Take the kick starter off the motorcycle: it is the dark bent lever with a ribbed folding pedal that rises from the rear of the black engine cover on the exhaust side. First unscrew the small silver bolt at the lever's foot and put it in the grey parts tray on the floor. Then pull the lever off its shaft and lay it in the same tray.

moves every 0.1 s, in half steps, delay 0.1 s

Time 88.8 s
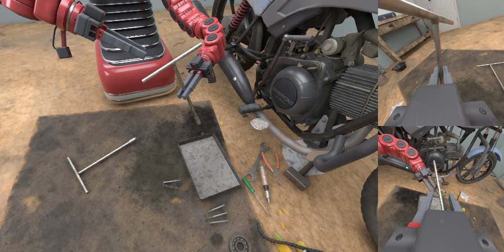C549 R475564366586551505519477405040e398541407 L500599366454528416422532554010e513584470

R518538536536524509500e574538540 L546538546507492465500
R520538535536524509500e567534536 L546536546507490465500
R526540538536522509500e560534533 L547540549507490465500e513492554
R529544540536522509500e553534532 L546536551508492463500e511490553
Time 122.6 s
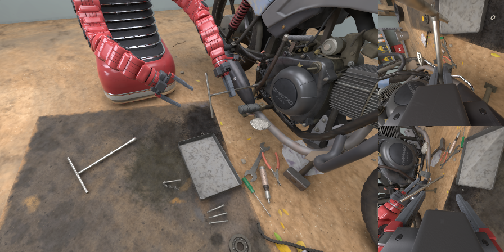C549 R504632402581558501445578469080e416592440 L558639414538560429477580555010e518584509

Le503500504
L506496505501502498500
hold
hold
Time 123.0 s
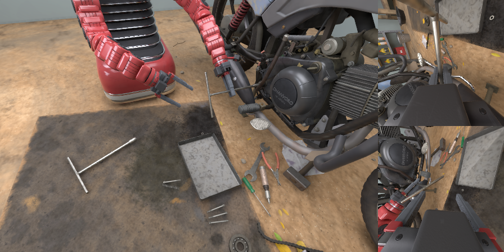C549 R504632402581558501445578469080e416592439 L557639414536559428479581555010e518584510

hold
R509496505
R523494512
R544492520498502499500
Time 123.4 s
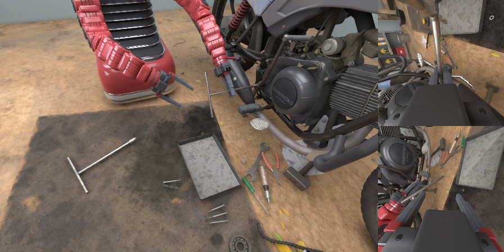C549 R505632403581558501445578469080e416592440 L557638414536559428479581555010e519584510

R559492526
R568492530497504496500
R570494529
R571500528496502498500
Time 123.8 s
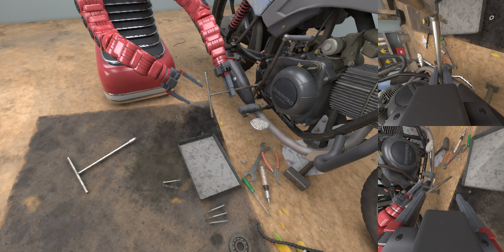C549 R516631407582557499445578469080e423591442 L557639414536559428479581555010e519584510

R571506523494498499500
R572512517491496500500
R569518510491496500500
R559520508489494499500
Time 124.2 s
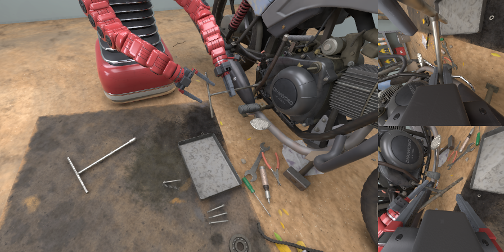C549 R529633411582557499446577466080e433590444 L557638414536559428479581555010e519584510

R546522503488494501500
R530516499491496500500
R517510497493498501500
R508504497
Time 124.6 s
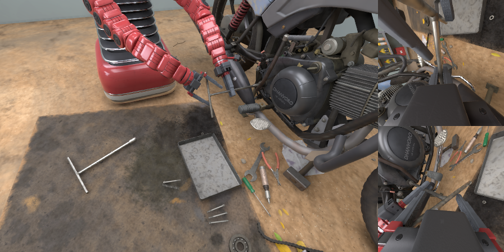C549 R537637412582557498448575460080e442587443 L557639414536559428479581555010e519584510

hold
hold
R500496500
hold
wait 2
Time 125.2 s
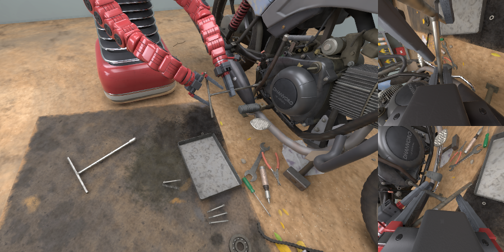C549 R538638412582557498447574459080e443587442 L557639414536559428479581555010e519584510

hold
R500496500
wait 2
R502496501489500495500 L506496505499500497500
R503496499480500492500 L508496506
R503496499481500493500 L508496506499500497500
hold
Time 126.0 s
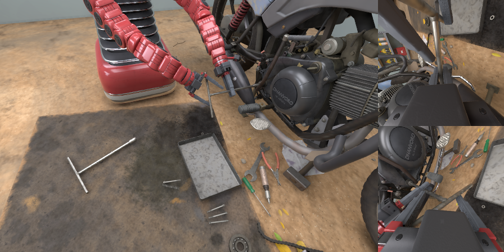C549 R538638412584554494450573453080e442588445 L557639415536558427480581555010e518584510

hold
hold
R504494502485500494500 L509496505497500496500
R505494503480498492500 L509496505495500497500
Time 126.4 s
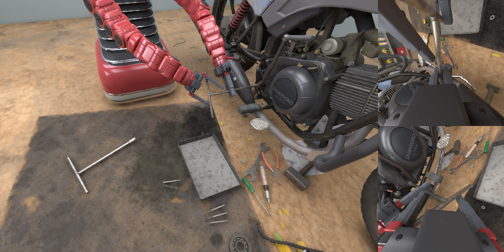C549 R538638411584554494450573454080e442588444 L558638414536558427479581555010e518584510

hold
R506494501483500494500
R506492501483500494500 L509494505499498497500
hold
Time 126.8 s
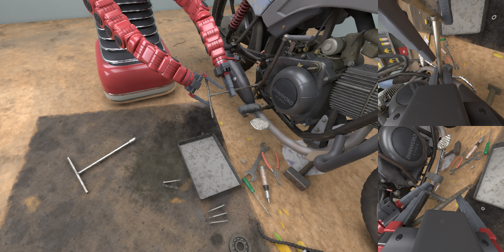C549 R538638411584553493451573452080e442589445 L558639414536556426480583553010e518585511

hold
hold
R506490501476500490500 L509494505496500498500
R509488500470498489500 L509494505495500497500
R508486502470498489500
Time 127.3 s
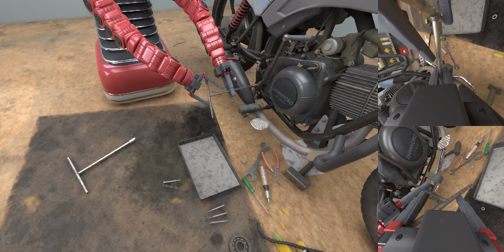C549 R538638411585553493451572452080e442589445 L558639414536556425480583552010e518586511

hold
R508486502
hold
L511494505499498497500
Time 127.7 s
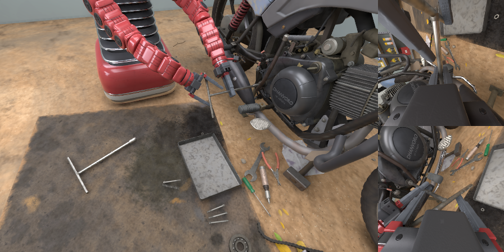C549 R538638411585553493451572451080e442589445 L558639414536554424481584551010e517586511

hold
hold
hold
R508484502469500486500
R509482500465498484500 L509494505499498497500
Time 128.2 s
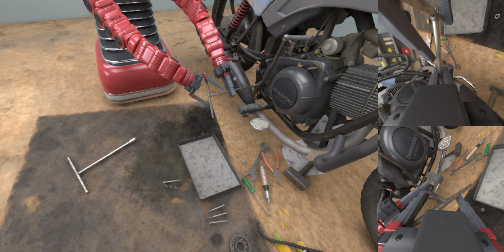C549 R538638411585552493451572451080e442589445 L558638414537554424481584550010e517587511

R508482502465498484500
hold
L508492506
L508490506500500500500
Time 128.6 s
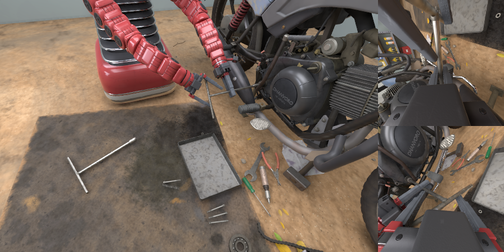C549 R538639412585553494453569444080e442589444 L558639414537553424482585550010e516588512

R512474499
hold
hold
R512470504473512475500 L510490507499498497500
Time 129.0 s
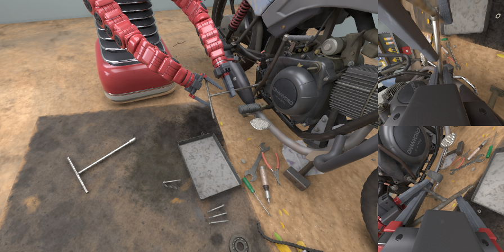C549 R538639411584554496453568443080e443588443 L558639414537553424481585550010e517587511

R512466506470512471500 L509490509496498498500
hold
R512464506
L508490506
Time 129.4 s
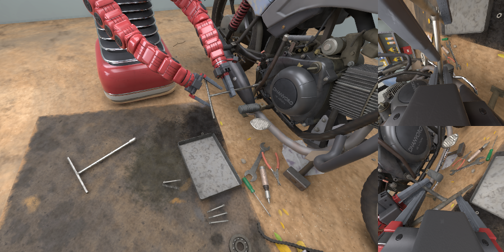C549 R538639411584554495455564438080e442588444 L558639414537552423482586548010e516588512

L507490508501500498500
L507492508
R512466508487518469500
hold
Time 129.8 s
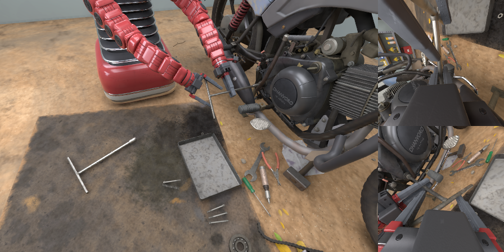C549 R538639411584554495455563437080e442588444 L558638414537552423481586548010e516588512

hold
R511468510487518469500 L506494510499500497500
R510470512485518468500 L508492511496500495500
hold
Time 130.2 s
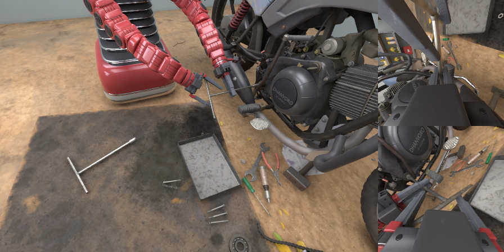C549 R538638411584554494455562436080e442588444 L558638414537551422482586548010e516588512

R509470514489518469500
hold
hold
hold
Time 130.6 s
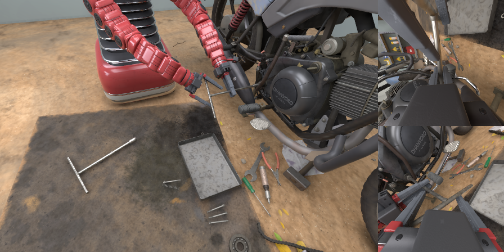C549 R539638410585551491456561434080e442589446 L558638414537549421482587545010e516588512

R506476514490516472500 L510496512500498496500
R503476515486516470500 L510496512497498496500
hold
R503478517490514475500
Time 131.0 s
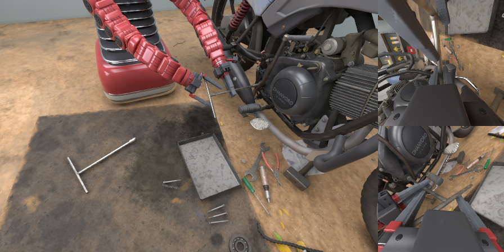C549 R539638410586549488457560433080e441591448 L558638414538547420483588544010e515590513

hold
R503476515 L510496512
hold
hold
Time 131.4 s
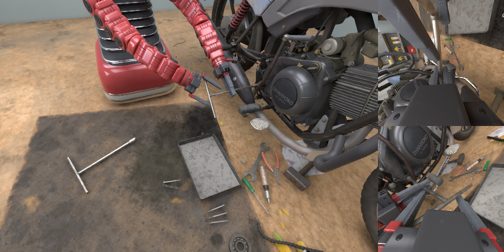C549 R539638411587548487457560432080e441591448 L558638414538547420483588544010e515590513

R504474513489512477500 L511494510497498496500
R504472513486512475500 L511494510496498495500
R503472513486510475500
hold
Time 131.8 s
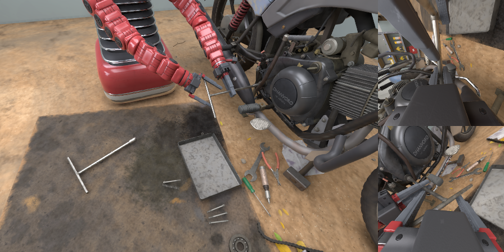C549 R539638411588546485458558431080e440592449 L558638414538545419484589542010e514591513

hold
R502474514495510479500
hold
hold
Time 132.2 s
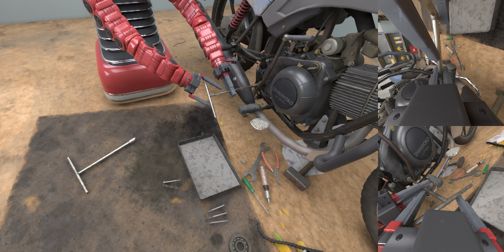C549 R539638411588545484458558430080e440592450 L558638414538545419484589542010e514591513

R502472514490508479500 L511492510496498498500
R502470514487508478500 L511492510495498497500
hold
R501472516492508480500
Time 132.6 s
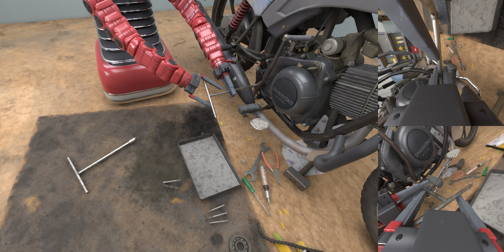C549 R539638411589543482459556428080e440593450 L558638414538542418485591540010e514592514

L509494509
hold
hold
R501472512489506481500 L511492505493498496500
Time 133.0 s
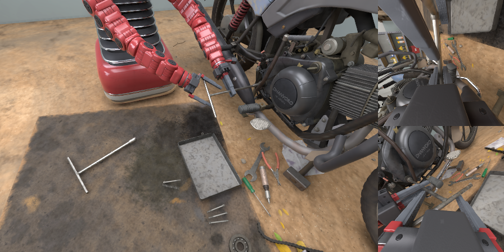C549 R539638411589542481459556428080e439594452 L558638414539542418485591540010e513592514

R501472512482504477500 L511492505488498494500
R501472512482504477500 L511492505488498494500
R500472513489504481500
hold
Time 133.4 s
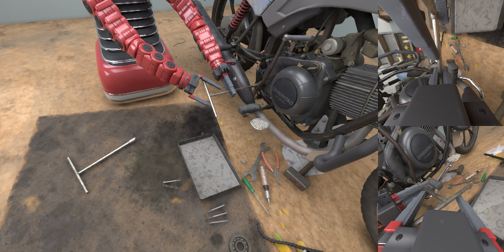C549 R539638410590537478460553425080e439595453 L558637414540536416488593534010e512595514

hold
hold
R498480513480498490500 L509496505496498498500
R497484510471498490500 L508496502493498496500
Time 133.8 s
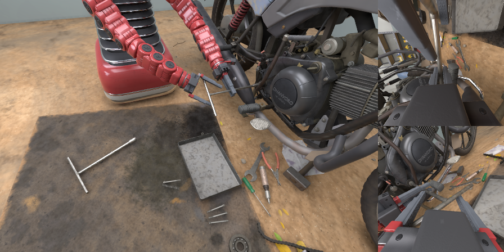C549 R539637411591534477460556427080e439595454 L558637415540535415487593533010e511595515

R495484509473498491500 L508498502493498496500
R496482507
hold
hold
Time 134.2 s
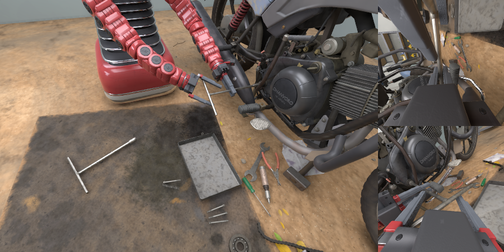C549 R539636411592529474462551423080e438596455 L558636415540531414489595529010e510597515

R496488507 L508500502
hold
R497494501491500495500
R498496499483498494500 L507502504
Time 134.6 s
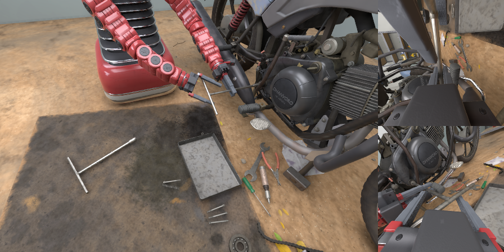C549 R539635412593527474463549421080e438597456 L558636414541531414488595529010e510597515

R499498497481500493500
R499498497
L504500505
hold
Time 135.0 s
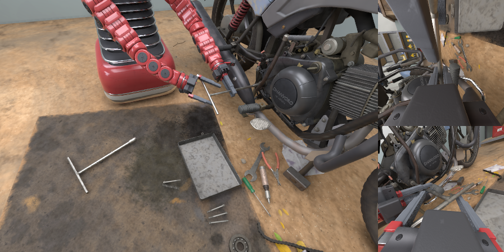C549 R539636412593522472465544417080e438597455 L559637414541531414489595529010e510597514

hold
R501496503488498496500 L504500505
R501496503480500494500 L506500505
R500496500
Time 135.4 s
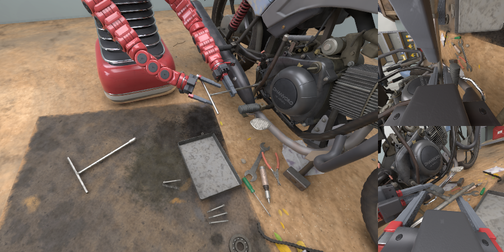C549 R539636412594519472466541415080e438597455 L559637414541531414489595529010e510597514

hold
R498496499
R498498499498500499500 L504500505
hold
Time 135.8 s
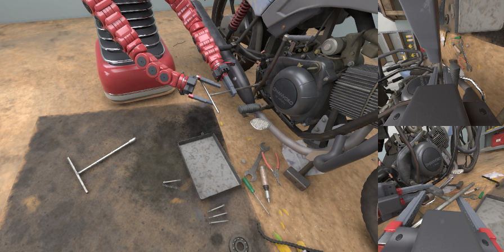C549 R539636412594517470466537414080e439597454 L559637414540531414489595529010e510597514

hold
R497496501
hold
hold
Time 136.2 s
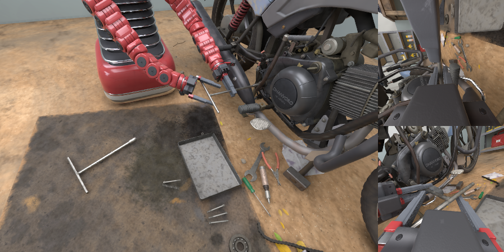C549 R539636412594517470466537414080e439597454 L559637414540531414489595529010e510597514

hold
R501496503490498497500 L506500505
R501498503483498494500
R500498500483500494500
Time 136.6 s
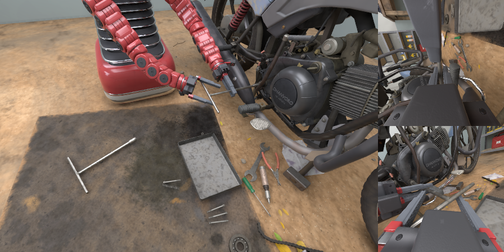C549 R539636412594515470467535412080e439597453 L559637414540531414489595529010e510597514

R500496496490502497500
hold
hold
hold
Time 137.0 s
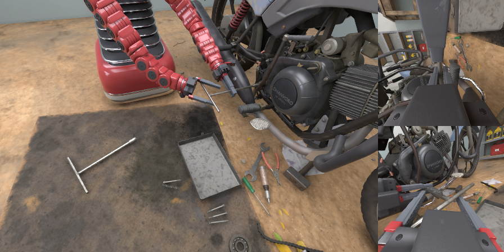C549 R539636411594511469467531411080e441595451 L559637414540531414489595529010e510597514

R495496504502498501500
R489494508505498503500
R472492510510500503500
R451490504510502503500
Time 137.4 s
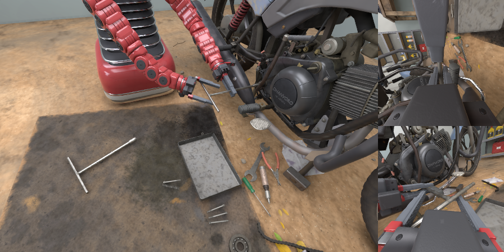C549 R538636412595513470468533411080e439597452 L559637414540531414489595529010e511596515

R422492489
R405492476
R398490457500500500500
R399492442499500502500
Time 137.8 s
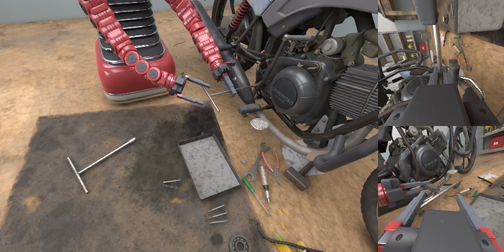C549 R524635410594516470466536413080e427603460 L559637414541532414489595530010e510597514

R409496424500502504500 L502498501
R419496409500506509500 L496496500
R428498400501506512500 L484498496
R430500399502506514500 L470496489
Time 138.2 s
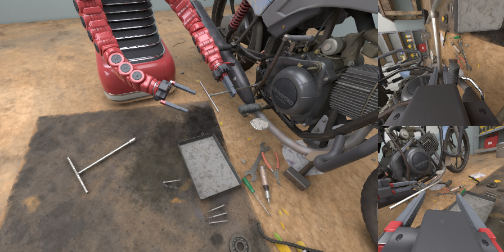C549 R507634393592521468462534414080e413603451 L558637414541532414489595530010e509597514

R430502399502506514500 L455496482
R429502398502508514460 L446488474
R427500397502508514460 L440474460
R422500402502508514460 L441462449499502502500
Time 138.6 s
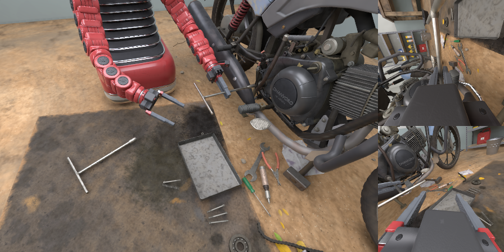C549 R495635377589529465457531415070e409600441 L550637411542532415489595530010e503601513

R414506413503506517469 L445446432500506509500
R407504423503506517500 L452446426501510521500
R399504435501506516500 L460444421502516530500e554458447
R388508447501508516500 L466450422504518536500
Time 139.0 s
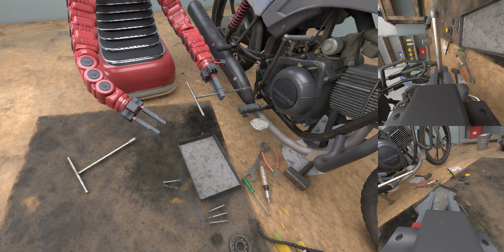C549 R479636361584538462450528418032e403594430 L541628398536535413483594531010e497601505

R383510460502506514500 L471450425505520539500
R380510468503506515500e441478483 L473448426503520538500
R378510471502506514500e444476487 L475452431503518538500
R380510475502506514500e446476491 L472450432503518538500
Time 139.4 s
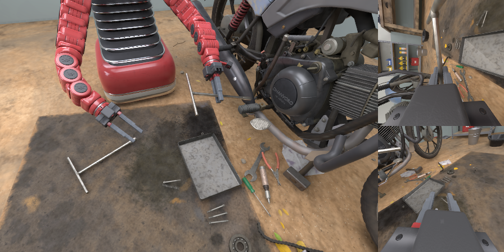C549 R458638353579546459445524420032e393590427 L536620384515544411466586537010e511590494

R380510475502506514500e449478485 L466460444504518540500
R380508475502506514500e454476485 L460458450502520539500
R380510479502506514500e455478486 L457466462503518538500
R377512486502506514500e457476487 L455474470503518538500
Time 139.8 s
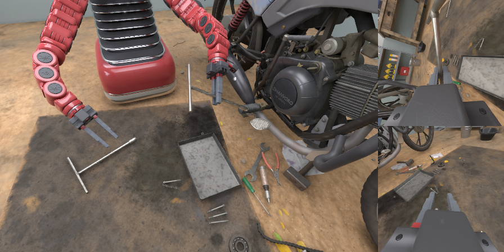C549 R435640348573553457440519423032e383586425 L529613373493546412450575543010e516584482

R378514493503508517500 L453478478505518539500
R378512501503508517500 L447482484505520539500
R379516512503508517500 L446480488503520538500
R379520521503508517500 L443486493503520538500
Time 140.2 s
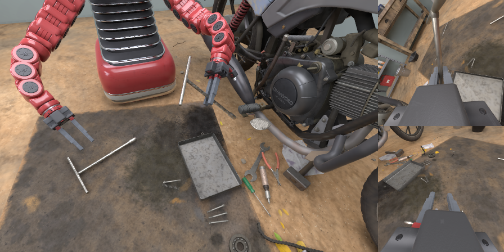C549 R410644348564562454434513426032e371582425 L519610369469544416438558553010e519582471

R379524530503508520500 L441486497503520538500
R381522536503508520500 L443484498505518539500
R385520536502508519500 L436488501505518539500
R392518535502506519500 L436486503505518539500
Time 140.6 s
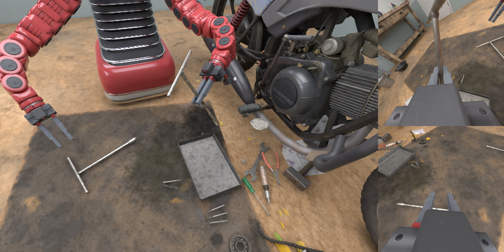C549 R391648353555569452429507430032e364581430 L509608368451537421433543561010e519581467

R404518530501506516500 L431486507503520538500
R422514525503506513500e480492517 L431482507503520538500
R446508517500504509500e487492507 L427486512505520539500
R465504511501502507500e493494501 L426486514505518539500
